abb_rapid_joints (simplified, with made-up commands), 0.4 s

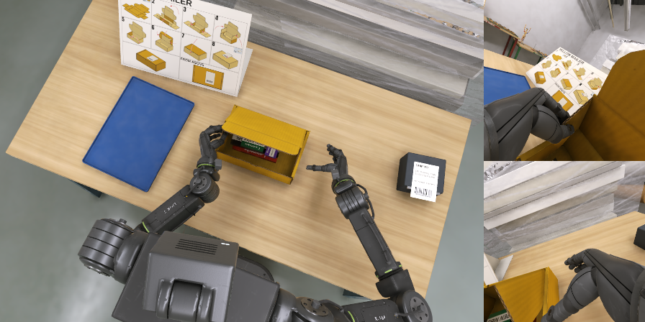R joints 28 54 -53 108 33 -32 105, 527 -150 934, 19 80 -57, 89 -38 -24, 81, tips 12 -10 103, 18 90 104, 4 89 105, -10 90 102, -23 85 87. L joints -8 13 -27 111 -59 -50 150, 505 148 937, 89 -37 -27, -38 -92 0, 0, tips 12 -30 104, 17 -43 106, 3 -42 104, -10 -44 102, -23 -44 91. Torso joints 808. Base. Camera 95 -60 2165, 26 9 -96, 37 -93 1
T_ROB_R: MoveAbsJ [27.8,53.6,-53.0,107.5,33.1,-32.2,105.0], v10, fine, tool0;
T_ROB_R: g_MoveTo 80.6;
T_ROB_R: Set_thumb [12.3,-10.4,103.2];
T_ROB_R: Set_index [17.9,89.5,104.1];
T_ROB_R: Set_middle [3.6,89.3,105.1];
T_ROB_R: Set_ring [-10.4,89.8,101.8];
T_ROB_R: Set_little [-23.0,84.9,87.4];
T_ROB_L: MoveAbsJ [-8.1,13.5,-27.5,110.7,-58.8,-49.9,149.6], v10, fine, tool0;
T_ROB_L: g_MoveTo 0.1;
T_ROB_L: Set_thumb [12.2,-29.8,104.0];
T_ROB_L: Set_index [17.4,-42.8,105.6];
T_ROB_L: Set_middle [3.2,-42.2,104.5];
T_ROB_L: Set_ring [-10.0,-43.5,101.7];
T_ROB_L: Set_little [-23.1,-43.5,91.4];
Set_torso [807.9];
Set_base [0.0,0.0,0.0];

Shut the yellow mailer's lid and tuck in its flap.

T_ROB_R: MoveAbsJ [45.0,45.6,-64.3,80.2,100.9,-32.4,50.5], v300, fine, tool0;
T_ROB_R: Set_thumb [12.4,-9.6,103.5];
T_ROB_R: Set_index [17.8,89.6,104.2];
T_ROB_R: Set_middle [3.7,89.4,105.1];
T_ROB_R: Set_ring [-10.4,89.9,101.8];
T_ROB_R: Set_little [-23.7,87.7,85.5];
T_ROB_L: MoveAbsJ [-7.9,13.7,-27.7,110.6,-58.2,-49.5,149.3], v10, fine, tool0;
T_ROB_L: g_MoveTo 0.0;
T_ROB_L: Set_thumb [12.6,-40.9,100.4];
T_ROB_L: Set_index [17.2,-34.9,102.0];
T_ROB_L: Set_middle [3.8,-38.1,102.5];
T_ROB_L: Set_ring [-9.9,-43.4,101.6];
T_ROB_L: Set_little [-23.0,-43.6,91.9];
Set_base [-0.1,-0.2,0.0];
